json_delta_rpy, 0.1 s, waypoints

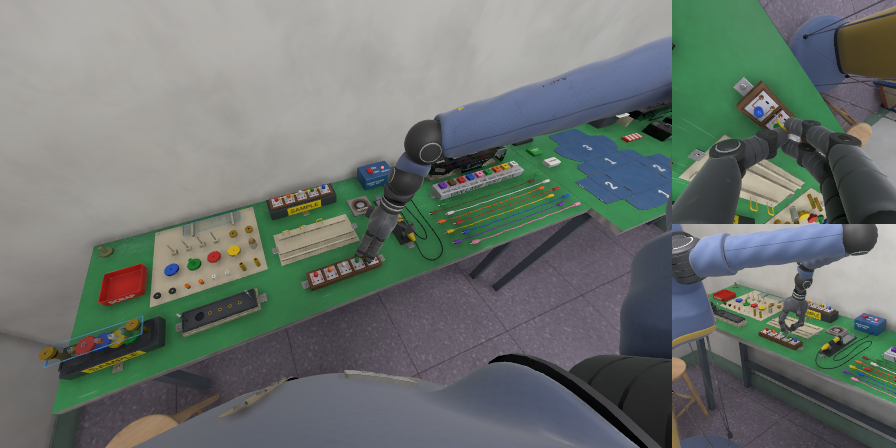R 512 -132 86, -15 29 -94, -86 44 27, 0, tips 0 -6 176, 15 9 178, -15 7 177. Base. Head -5 52. Camera 130 -13 730, 61 -5 -79, -8 -100 0

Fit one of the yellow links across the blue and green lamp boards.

{"arm": {"position": {"x": -0.8, "y": -0.7, "z": -5.3}, "rotation": {"roll": -0.1, "pitch": 0.3, "yaw": 0.1}, "grip": 0.01, "thumb": {"thumb_x": 0.0, "thumb_y": 5.6, "thumb_z": -2.2}, "index": {"index_x": 0.0, "index_y": -5.5, "index_z": -2.0}, "middle": {"middle_x": 0.0, "middle_y": -2.5, "middle_z": -1.2}}, "base": {"forward": 0.5, "left": -0.4, "turn_left": 0.0}, "head": {"pan": -0.4, "tilt": -0.7}}
